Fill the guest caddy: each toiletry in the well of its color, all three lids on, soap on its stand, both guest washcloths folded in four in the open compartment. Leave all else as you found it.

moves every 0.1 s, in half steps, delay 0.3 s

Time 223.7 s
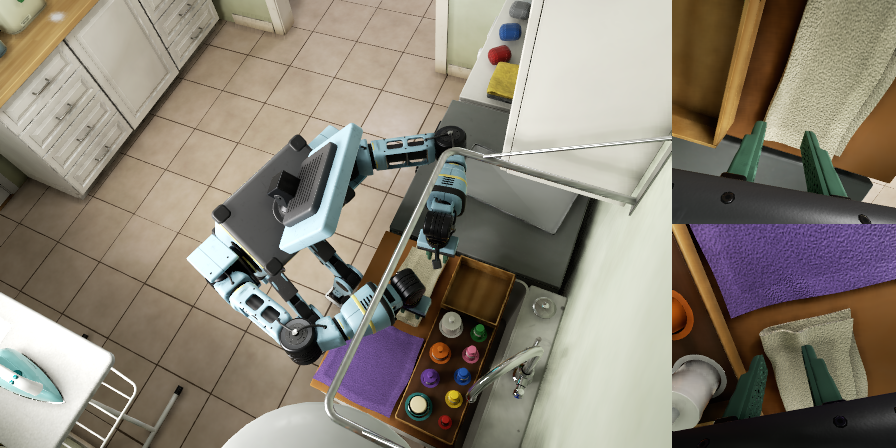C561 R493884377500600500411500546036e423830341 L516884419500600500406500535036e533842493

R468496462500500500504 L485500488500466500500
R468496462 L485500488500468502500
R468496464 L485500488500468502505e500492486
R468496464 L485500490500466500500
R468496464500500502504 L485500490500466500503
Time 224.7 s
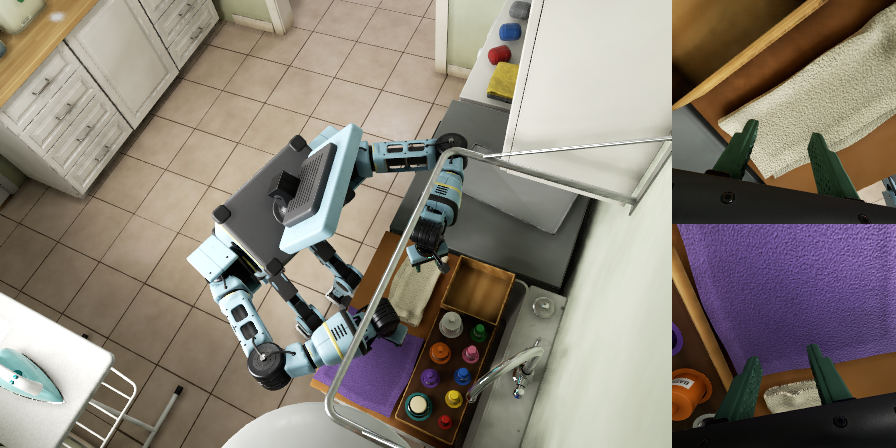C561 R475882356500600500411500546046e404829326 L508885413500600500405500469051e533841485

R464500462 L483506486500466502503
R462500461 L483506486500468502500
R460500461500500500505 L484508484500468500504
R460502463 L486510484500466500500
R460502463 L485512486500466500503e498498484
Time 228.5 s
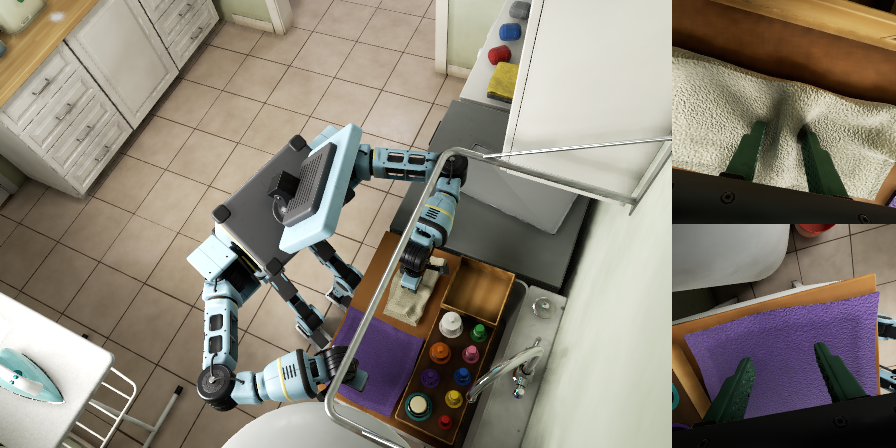C561 R449884328501600500411501546060e372832315 L499898404500600500456500410038e531846474

hold
L500508500500500500494
hold
L500508500500500502494
hold
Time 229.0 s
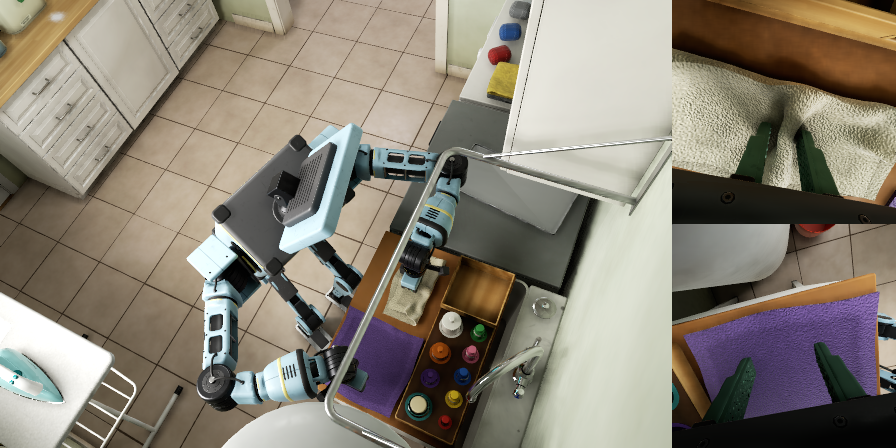C561 R449884328501600500411501546060e372832315 L499898404500600500455500411028e531846473

L500508502500500500494
hold
L500508500502500500495
hold
hold
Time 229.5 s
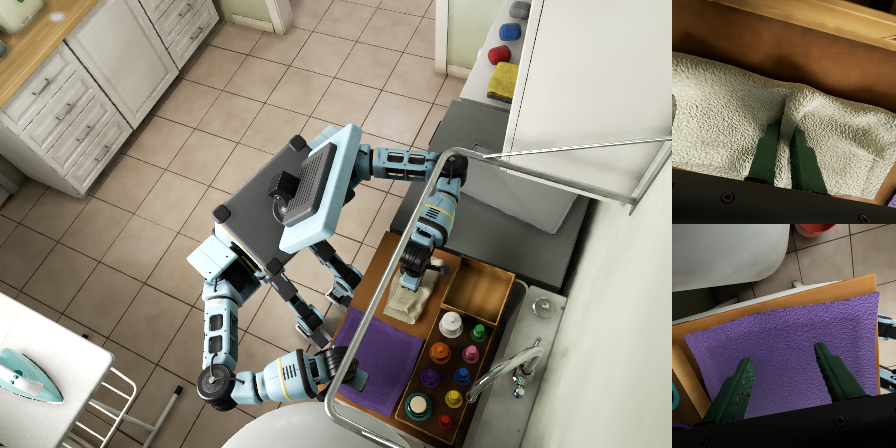C561 R449884328501600500411501546060e372832315 L499898404500600499456499410014e531846474

hold
L500508502500500500496
hold
L500508502500500502504
hold
L500508502502500500510
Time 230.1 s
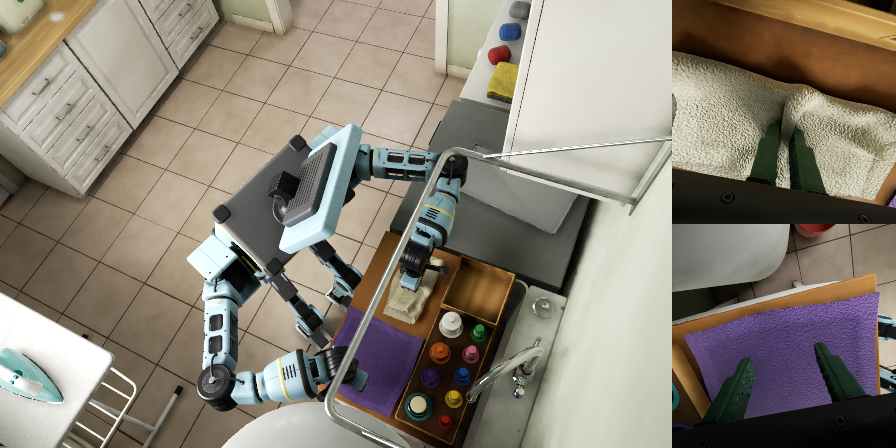C561 R449884328501600500411501546060e372832315 L499898403500600500456500410012e531846473

hold
L500506500502500500517
hold
L500506502500500500511
hold
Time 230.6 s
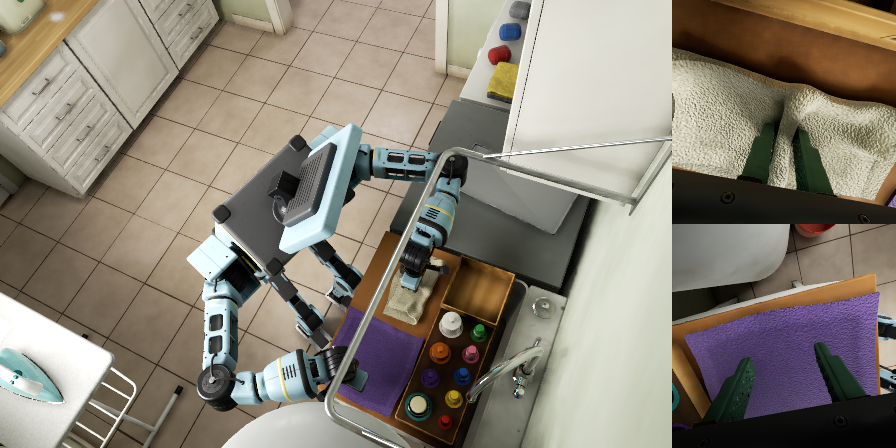C561 R449884328501600500411501546060e372832315 L499898404500600500456500410028e531846474

L502506502500500500512
hold
L500506500502500500511
hold
L500506502500500502508
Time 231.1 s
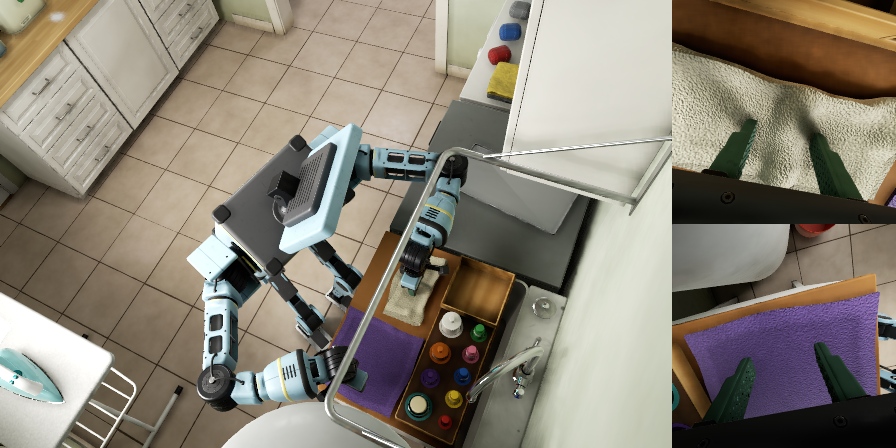C561 R449884328501600500411501546060e372832315 L499898404500600499456500410055e531846474

hold
hold
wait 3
L500496500502502500497
L498486498502502500494
L493476487500500500500
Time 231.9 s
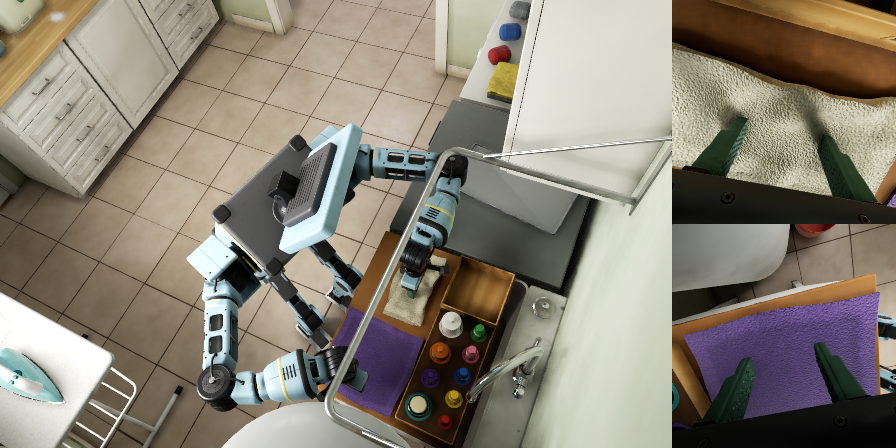C561 R449884328501600500411500546060e372832315 L499898404500600499456499410072e531846474

L487470474500500500494
L479478457502500498500
L470490442502500498495e480488431
L467498438502500498500e474488427
L470502442502500498497
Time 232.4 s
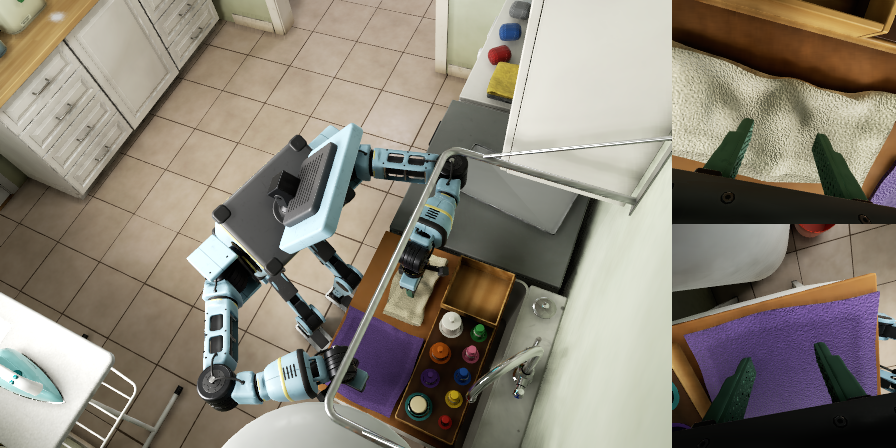C561 R449884328501600500411500546060e372832315 L497894401500600500455500411060e531844470

L477508453502500498500
R500502500 L484514466
L490518479
L495520489500500500500
hold
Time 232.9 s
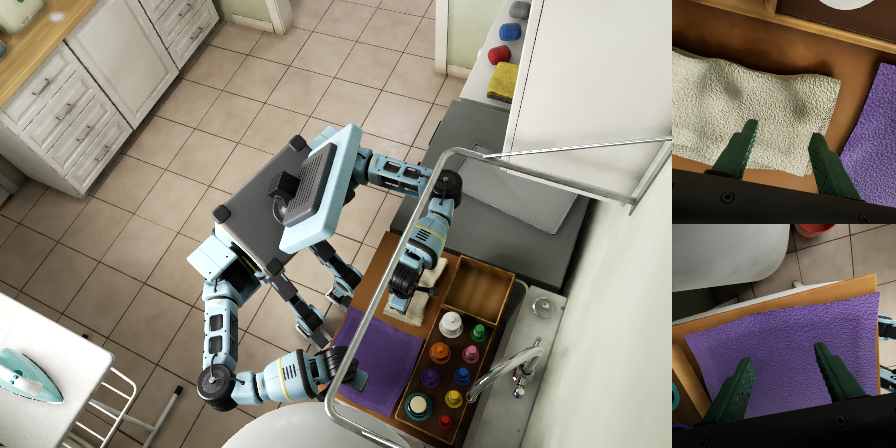C561 R449884328501600500411500546060e372832315 L490893386501600503455503411052e524842452

L500504500
hold
hold
L500508502
L500514502
L502514502
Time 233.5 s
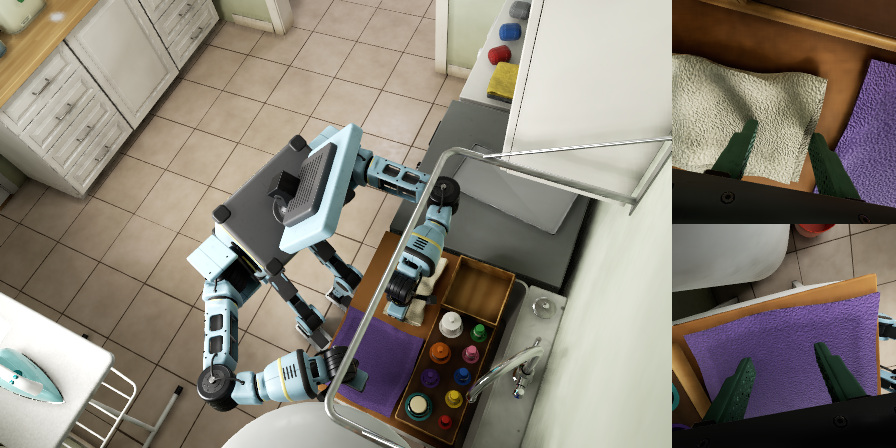C561 R449885328501600500411500546060e372832315 L488896383501600503455504411052e523844449

L502510500
L500506500500500500497
L502506500500500500494
L502506502500500500500
L502506502500500500495
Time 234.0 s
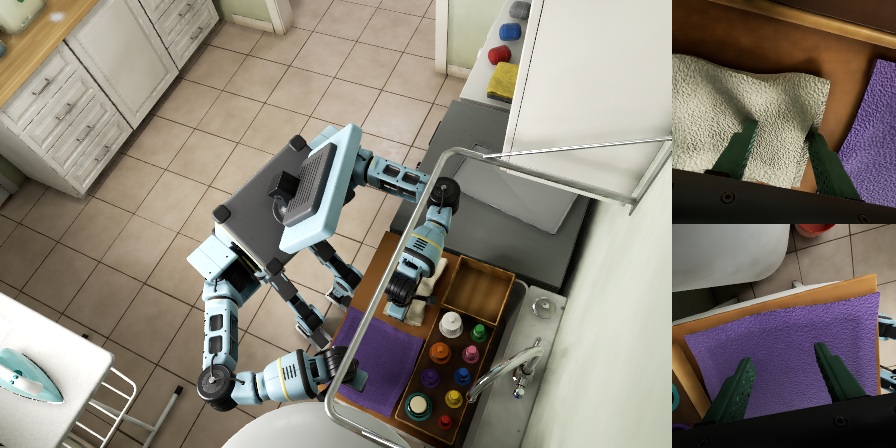C561 R449884328501600500411501546060e372832315 L488898383501600503455503411052e523845450

L504506504502500500500
L504506504502500500494
L503506506
L503506506500500500495
L503506506
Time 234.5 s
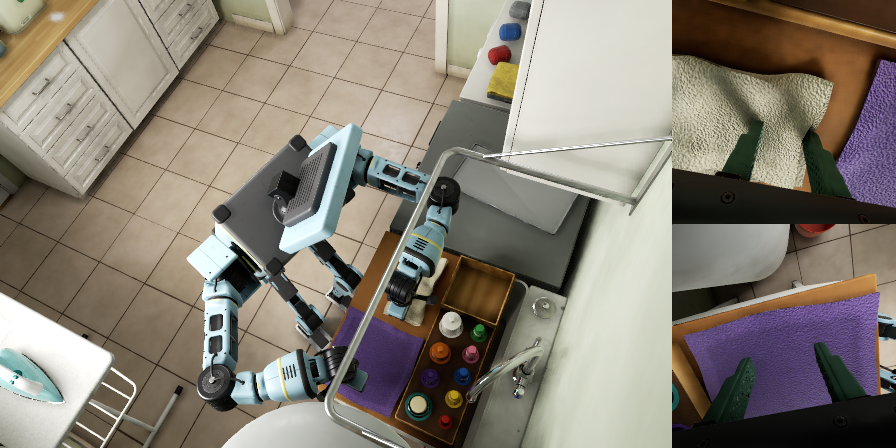C561 R449885328501600500411500546060e372832315 L489898384502600504455504411042e523845450

L503506506502500500495
L505506507502500498500
L503506506502500498495
L505506509
L503506506502500498495
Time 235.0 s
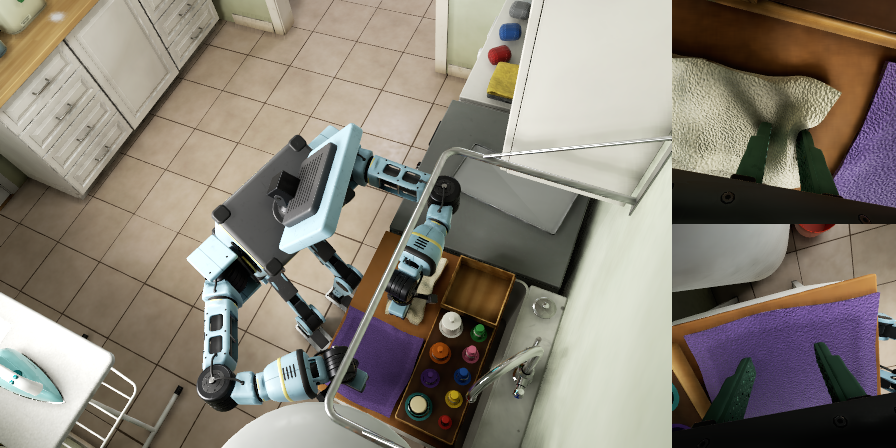C561 R449885328501600500411500546060e372832315 L489898385502600505455505411026e524845451

L503506506504500498500
L503506506504500498495
L505506509504500498500
L503506506504500498496
L503506506
